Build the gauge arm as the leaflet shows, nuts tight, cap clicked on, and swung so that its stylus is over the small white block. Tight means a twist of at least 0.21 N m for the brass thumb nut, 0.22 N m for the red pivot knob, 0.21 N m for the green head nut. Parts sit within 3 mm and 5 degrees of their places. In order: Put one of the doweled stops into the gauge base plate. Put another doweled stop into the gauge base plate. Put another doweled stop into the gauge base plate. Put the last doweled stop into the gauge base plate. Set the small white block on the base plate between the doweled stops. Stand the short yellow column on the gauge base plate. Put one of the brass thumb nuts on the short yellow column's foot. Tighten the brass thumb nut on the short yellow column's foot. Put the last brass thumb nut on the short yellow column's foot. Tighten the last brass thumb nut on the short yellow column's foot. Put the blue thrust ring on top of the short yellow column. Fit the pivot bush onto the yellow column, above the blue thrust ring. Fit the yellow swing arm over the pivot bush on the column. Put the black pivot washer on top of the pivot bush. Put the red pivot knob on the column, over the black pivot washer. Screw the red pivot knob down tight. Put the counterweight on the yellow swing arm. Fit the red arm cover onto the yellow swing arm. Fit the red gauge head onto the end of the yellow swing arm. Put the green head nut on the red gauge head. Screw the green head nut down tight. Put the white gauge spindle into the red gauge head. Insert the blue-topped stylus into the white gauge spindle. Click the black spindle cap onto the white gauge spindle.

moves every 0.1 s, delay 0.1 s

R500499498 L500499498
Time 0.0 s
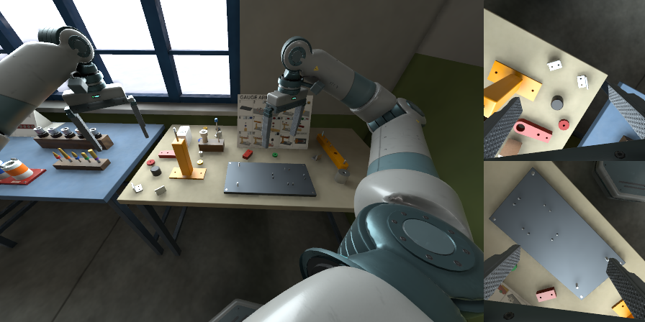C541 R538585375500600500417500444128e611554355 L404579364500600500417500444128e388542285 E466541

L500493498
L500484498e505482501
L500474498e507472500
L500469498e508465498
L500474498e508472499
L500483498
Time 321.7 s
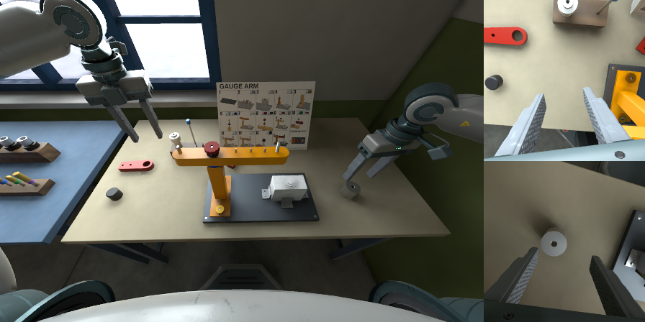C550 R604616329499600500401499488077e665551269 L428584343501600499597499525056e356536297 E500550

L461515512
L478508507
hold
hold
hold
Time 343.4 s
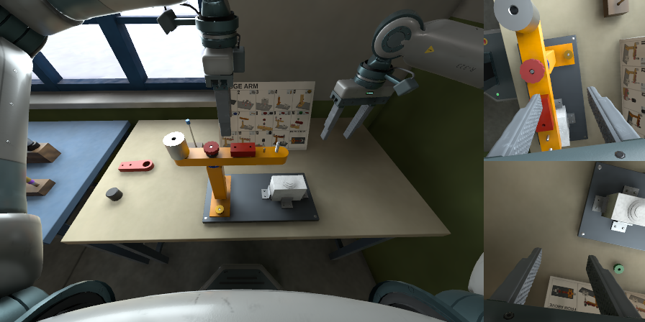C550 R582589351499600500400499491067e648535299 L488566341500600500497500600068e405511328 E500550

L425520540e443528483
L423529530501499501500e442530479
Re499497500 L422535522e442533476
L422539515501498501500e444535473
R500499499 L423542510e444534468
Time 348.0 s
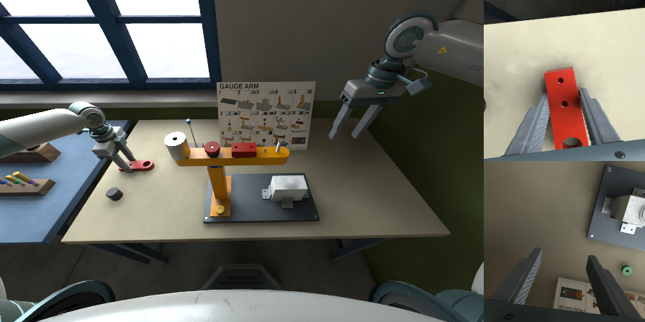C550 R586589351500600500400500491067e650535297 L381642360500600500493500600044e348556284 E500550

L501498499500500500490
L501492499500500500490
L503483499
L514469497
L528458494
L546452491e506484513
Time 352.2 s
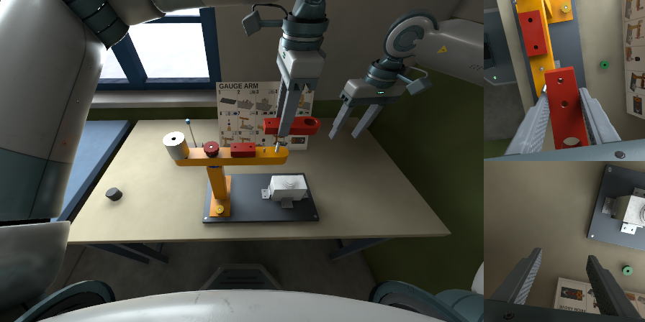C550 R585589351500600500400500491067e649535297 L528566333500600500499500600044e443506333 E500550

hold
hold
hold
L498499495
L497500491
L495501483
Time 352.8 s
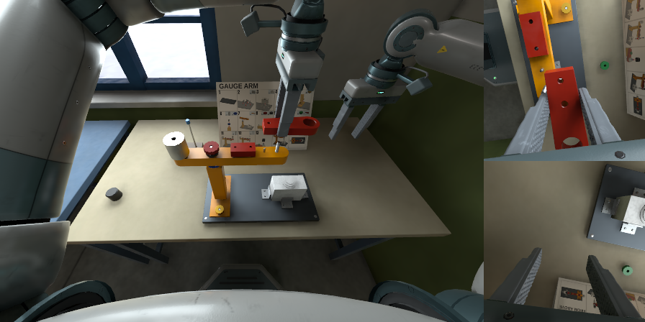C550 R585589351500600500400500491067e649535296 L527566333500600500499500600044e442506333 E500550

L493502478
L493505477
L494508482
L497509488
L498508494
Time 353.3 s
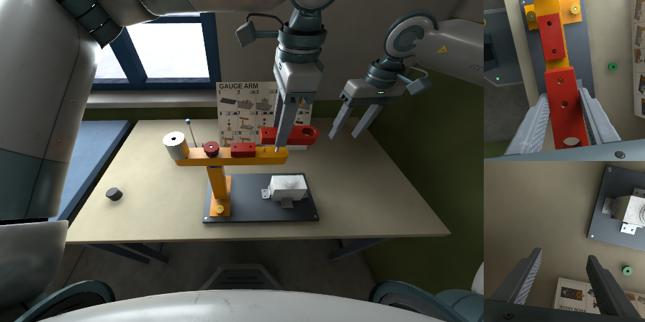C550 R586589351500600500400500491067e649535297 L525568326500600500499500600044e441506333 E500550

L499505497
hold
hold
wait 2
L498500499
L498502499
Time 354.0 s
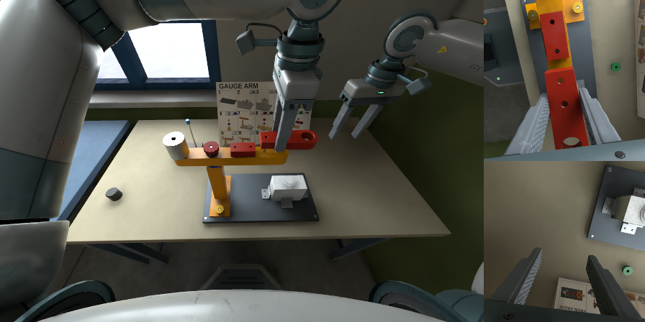C550 R585589351500600500400500491067e649535297 L525570325500600500499500600044e441507333 E500550

L498504499
L498506499
L498506499
L498507499
L498507499
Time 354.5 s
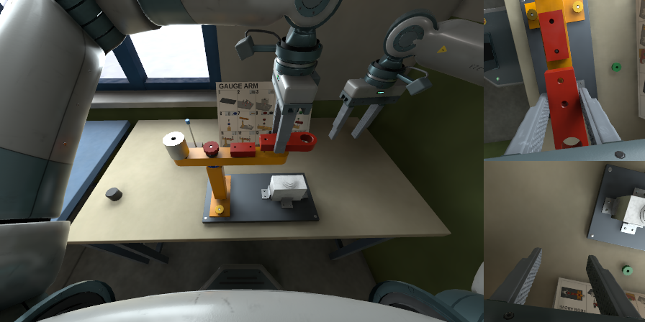C550 R585589351500600500400500491067e649535297 L525573325501600500499500600044e440509334 E500550

L498507499
L498507499
L498507499
L498507499
L498507499
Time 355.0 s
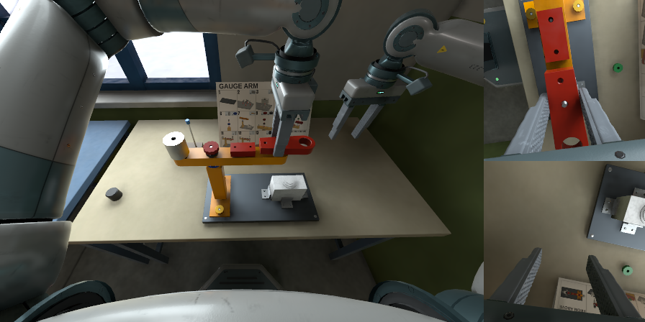C550 R585589351500600500400500491067e649535297 L525575325501600500499500600044e440510335 E500550

L498507499
L498506499
L498505499
hold
hold
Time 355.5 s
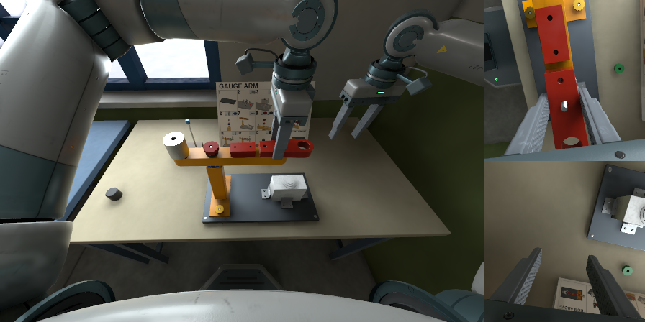C550 R585589351500600500400500491067e649535297 L525578325501600500499500600044e441512335 E500550

L499499499
hold
hold
R499499499
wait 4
R499499499500500500490 L499499499500500500515
L499499499500500500514
hold
hold
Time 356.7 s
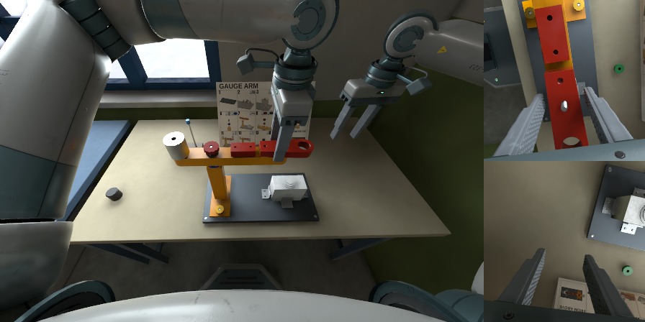C550 R586589351500600500400500491057e649535297 L526578325500600500499500600058e441512335 E500550

hold
R495501500500499500500 L499495498
R490504502500498500500 L498488499
R478512505500496500500 L492476504
R465521510500494500500 L483465511
R451530514500492500500 L467468524
R442537518500490500500 L450480537
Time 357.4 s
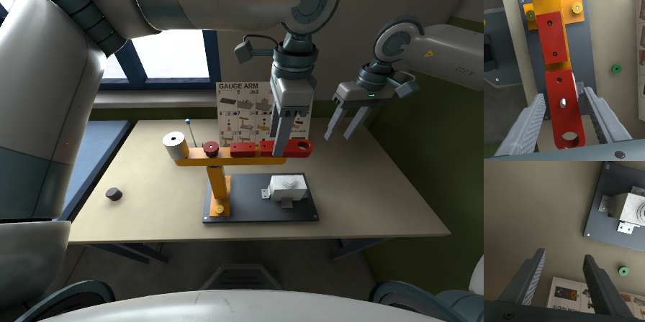C550 R578593353500600500401500486057e644536304 L523571327500600500499500600058e436508334 E500550

R436540520500488500500e457514547 L437495546e442512497
R433542521501488500500e452514547 L430505550
R433542520501488500500 L426513545
R433542519501488500500 L424520538
R436540519501488501500 L423529528501500501500
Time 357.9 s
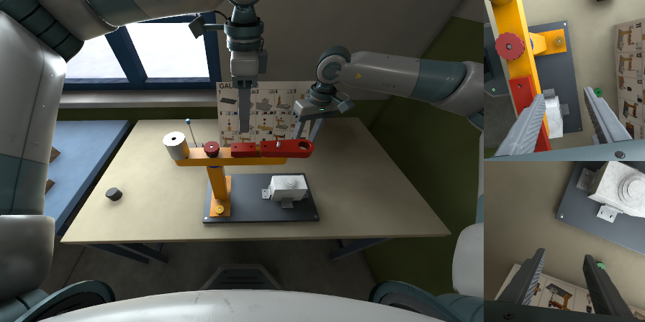C550 R554610361500600499404500471057e626542322 L499570345501600500499500600058e412515331 E500550

R440538518501489501500 L422536519
R450532515501491501500 L423542511e433534479
R463523511501493500500 L424546503e434534474
R477513506 L426549497e437534470
R489506502 L429551492
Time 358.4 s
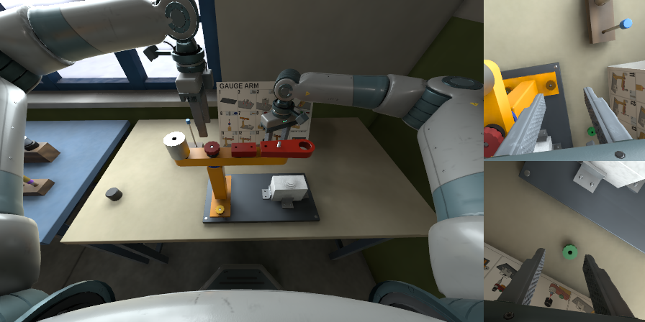C550 R534623368500600499409500458057e610549332 L468585352501600500499500600058e386529322 E500550

R496502500 L432552489
L437550488
L447542489
L460531492
L476518495
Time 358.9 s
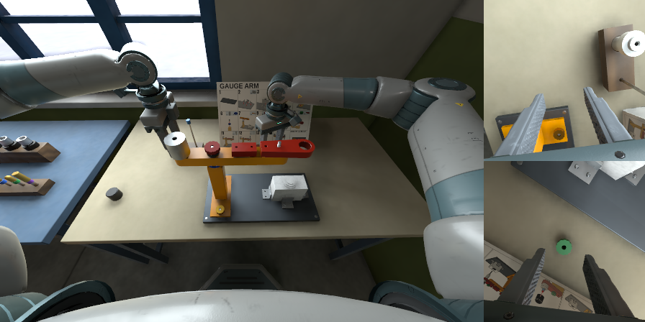C550 R532624368500600500409500458057e609550333 L443605348501600500499500600058e366542309 E500550

L488509497
hold
hold
hold
hold
hold
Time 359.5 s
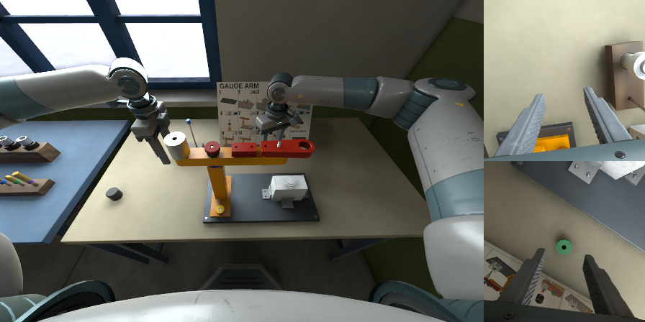C550 R532624368500600500409500458057e609550333 L438609348500600500499500600058e364543306 E500550

L501498499
L503498499
hold
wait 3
R501508499 L501499499
R501518499
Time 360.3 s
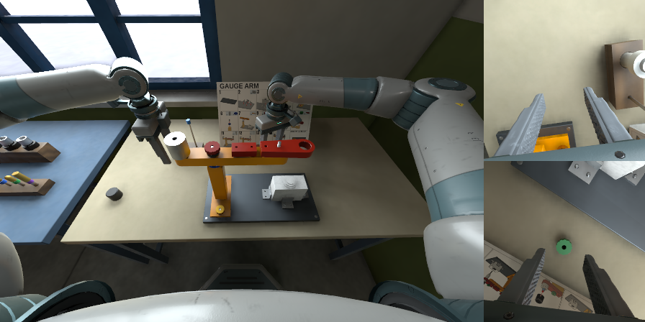C550 R532624368500600500409500458057e609550333 L439609348500600500499500600058e364543307 E500550

R501533499
R501541499
R501541499
R501534499
R501521499
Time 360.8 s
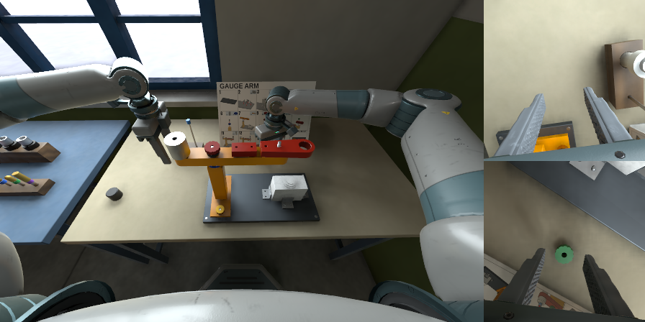C550 R532638368500600500409500458057e608558333 L439609348500600500499500600058e364543307 E500550

R501511499
hold
hold
hold
R500499499500499501460
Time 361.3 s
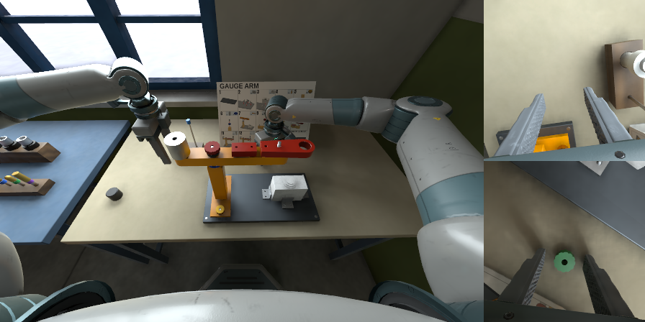C550 R532642369500600500409500458057e608560333 L439609348500600500499500600058e364543307 E500550

R500499499500499501460
R500499499500500500460
R501499499500500500471
R501498499
R501491499
R500481498
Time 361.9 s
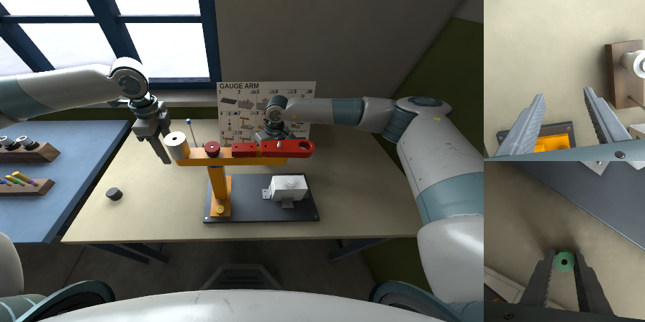C550 R532642368500600500410500457029e608560333 L439609348500600500499500600058e364543307 E500550

R500463494500496500500
R499447489500492500500e504468500
R499432482500486500500
R498423476500482500500
R498419472500479500500
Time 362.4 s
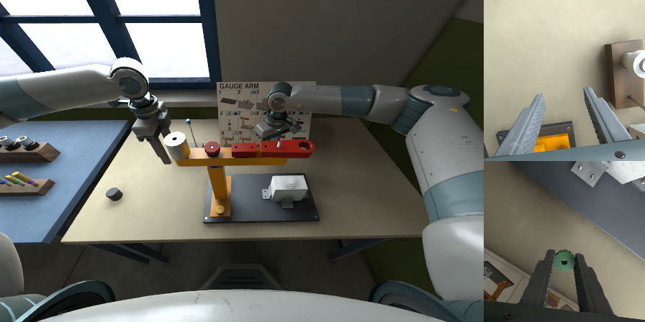C550 R532628366500600500413500451029e610551332 L439609348500600500499500600058e364543307 E500550

R497417471499478500500
R497417470499478499500
R497418468499478499500e498454493
R497419465499478499500e498453491
R496421461499478500500e497455490
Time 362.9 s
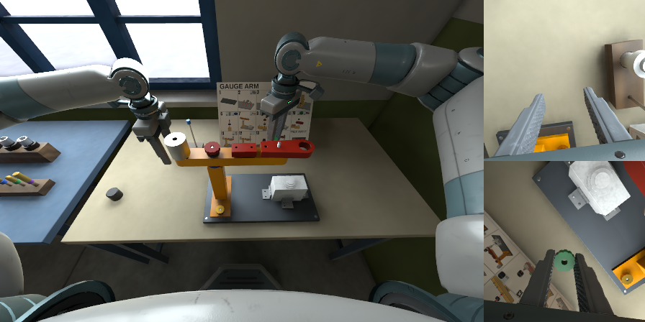C550 R530592354500600501433500426029e612530329 L439609348500600500499500600058e364543307 E500550

R495425453499477500500e496459490
R494433446499478500500e495462490
R494448439500479499500e495468491
R494465439500481499500e495475493
R495487452499487500500e496488497
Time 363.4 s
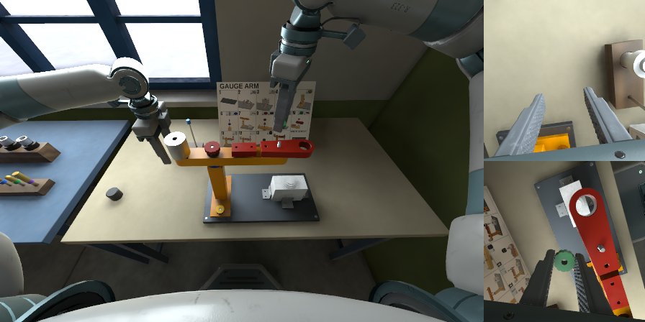C550 R528567337500600501455501411029e611516325 L439609348500600500499500600058e364543307 E500550

R497504471
R499510487498497500500 L501499500
R500508495
hold
hold
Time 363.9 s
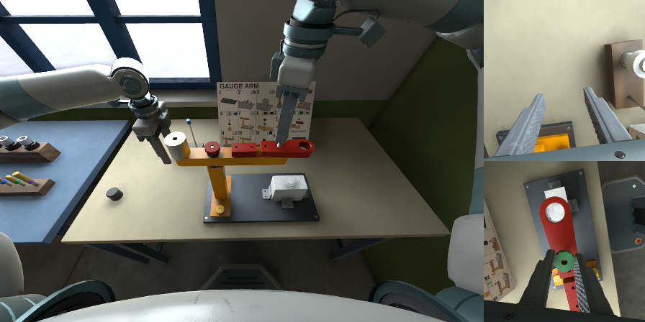C550 R527566325500600500466500406029e610514325 L439609348500600500499500600058e364543307 E500550

hold
hold
hold
R501501500
R500502499
R500504499
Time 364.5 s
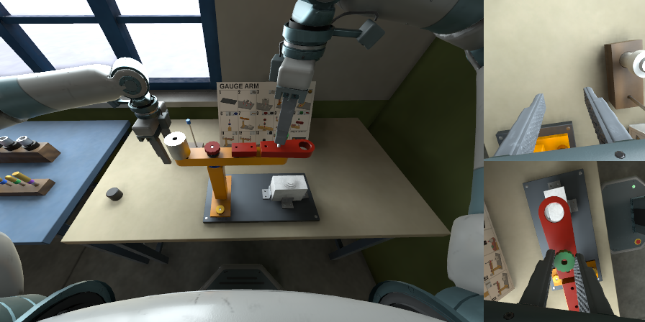C550 R527566325500600500466500406029e610514325 L439609348500600500499500600058e364543307 E500550

R500506499
R500507499
R500507499
R501507499
R501507499
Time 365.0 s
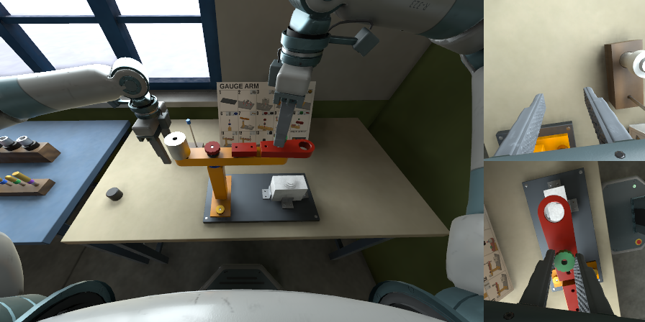C550 R527569325500600500466500406029e610516326 L439609348500600500499500600058e364543307 E500550

R501507499
R501506499
R500505499
hold
hold
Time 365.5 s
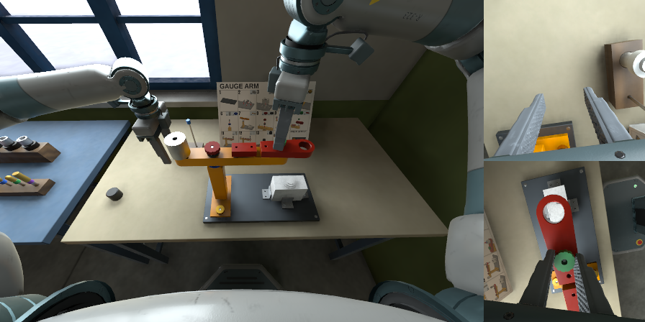C550 R527571325500600500466500406029e610517326 L439609348500600500499500600058e364543307 E500550

R501499499
hold
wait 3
R500500499500507500508
R500501499501517500500
R500501499501534500500
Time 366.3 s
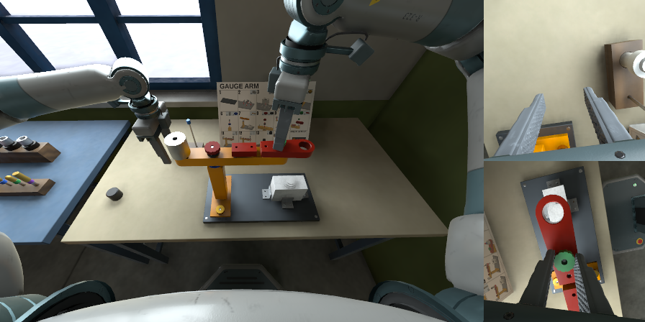C550 R527571325500600500463500407029e610518326 L439609348500600500499500600058e364543307 E500550

R501501499500549500500e503486493
R501501499500562501500
R501501499500569501500e504478488
R501501499500573500500
R501501499500574500500e502476487
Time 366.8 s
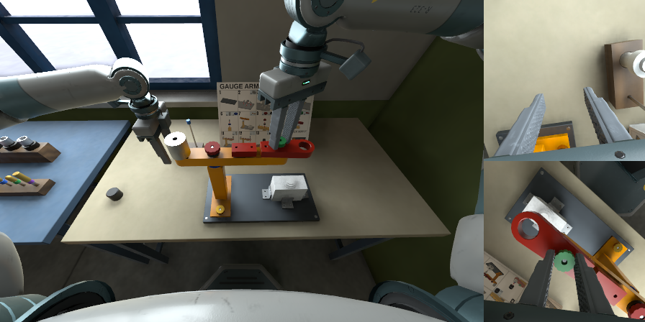C550 R527572325500600500407500464030e611510322 L439609348500600500499500600058e364543307 E500550

R501501499500575500500
R501501499500575500500e501475486
R501501499500575500500
R501501499500575500500e499474485
R501501499500575500500
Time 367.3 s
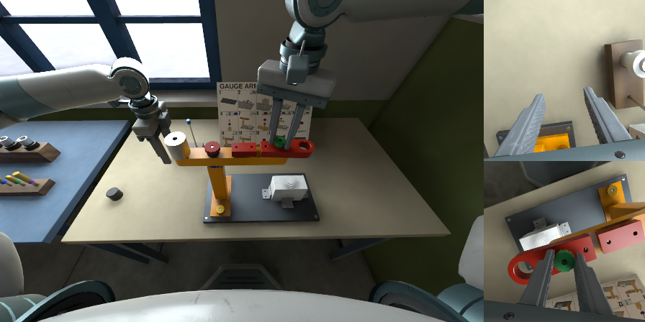C550 R527572325500600500421500562030e611500317 L439609348500600500499500600058e364543307 E500550

R501501499500575500500e497473483
R501501498501575500500
R501501498501575500500
R501501498500575500500e492472482
R501501498500574500500
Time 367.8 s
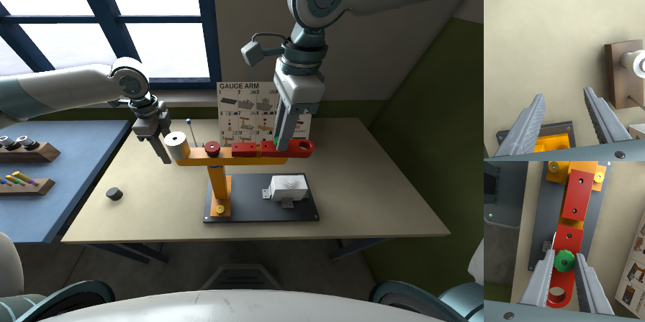C550 R527572325500600500513500599030e609488310 L439609348500600500499500600058e364543307 E500550

R501501498500574500500
R501500498500575500500e485470479
R501500498500575500500
R501500498500575500500e480467476
R501500498500575500500
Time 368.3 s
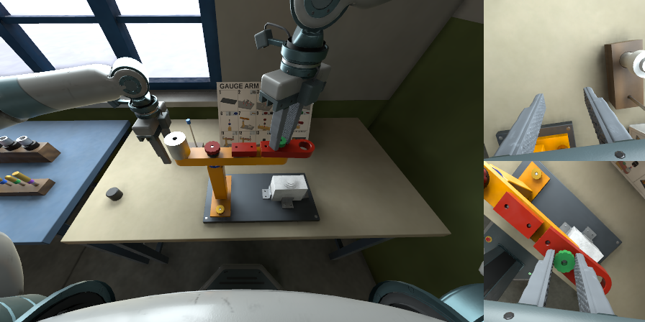C550 R527572325499600500592501540030e604476301 L439609348500600500499500600058e364543307 E500550

R501500498500575500500
R501500498500575499500e470468474
R501500498500574499500
R501500498500572499500e480483487
R501500499500567500500e496499502
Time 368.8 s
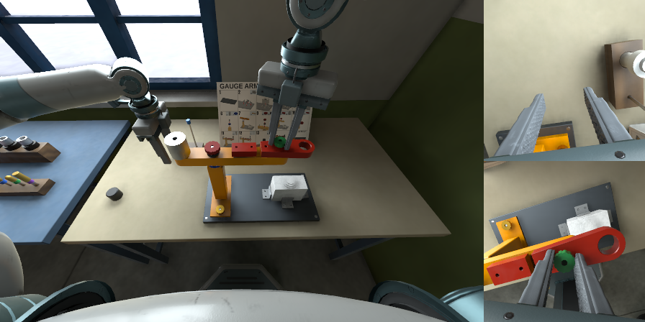C550 R527572325499600500587501451030e596466292 L439609348500600500499500600058e364543307 E500550

R501500499500554500500e507509511
R501500499500540500500e509511513
R501500499500523500500
hold
R501500499500504501500
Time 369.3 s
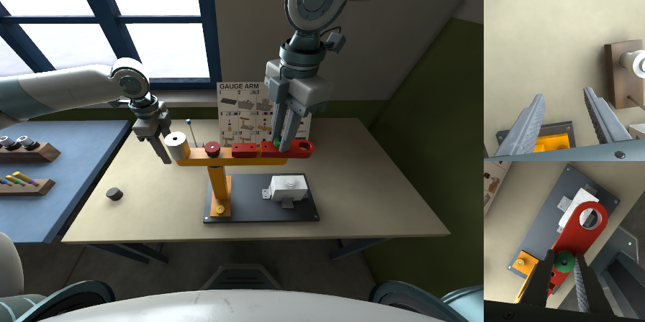C550 R527572325500600501541501409029e596467293 L439609348500600500499500600058e364543307 E500550

hold
hold
R501500499500500500500
R501500499500496500514
R501500499500489500509
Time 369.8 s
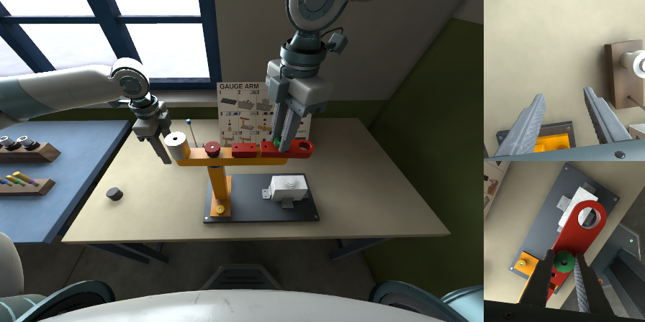C550 R527572325500600501540501408030e597467293 L439609348500600500499500600058e364543307 E500550

R501500499500474500500
R501499498500457500500
R501499499500442500500
R501498499500432500500
R501499499500427500500e519533525
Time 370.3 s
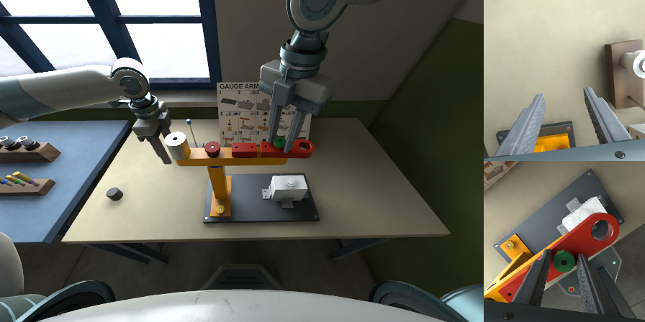C550 R527572325500600500584500446038e603475300 L439609348500600500499500600058e364543307 E500550

R501499499500425500500
R501499499500424500500
R501498499500424500500e513532523
R501498500500423500500
R501499500500423500500e509530520
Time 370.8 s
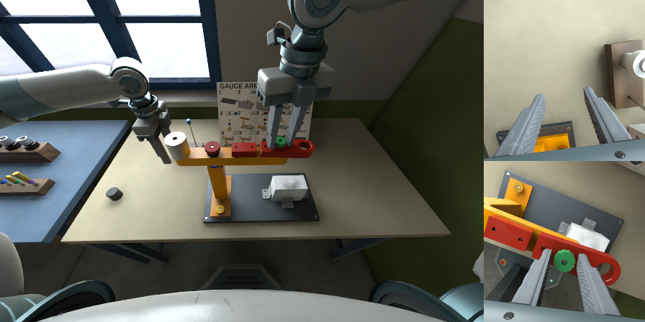C550 R527572325500600500589500546039e609487309 L439609348500600500499500600058e364543307 E500550

R500499499500423500500
R500499499500424500500
R500499499500424500500e506529518
R501500499500424500500
R501500499500424500500
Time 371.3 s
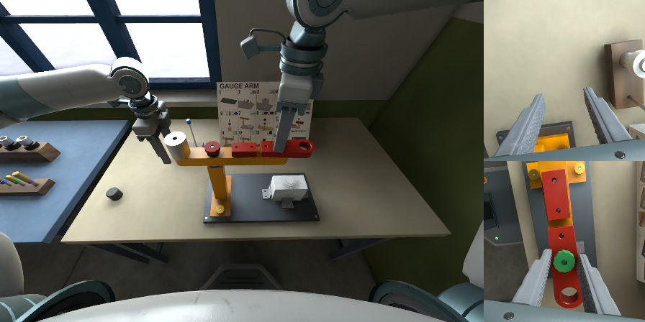C550 R527572325500600500504500600039e611499316 L439609348500600500499500600058e364543307 E500550

R501500498500423500500e502529516
R501500499500423500500
R501499499500423500500e500527514
R501499499500424500500
R501499499500424500500e497527514
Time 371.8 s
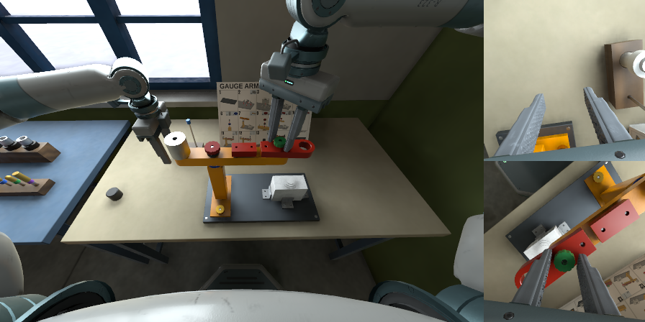C550 R527572325499600500415499552039e612510322 L439609348500600500499500600058e364543307 E500550

R500500499500424500500
R500500499501423500500e495526513
R500500499501423500500
R501500498501423499500e494525512
R501500498500425499500
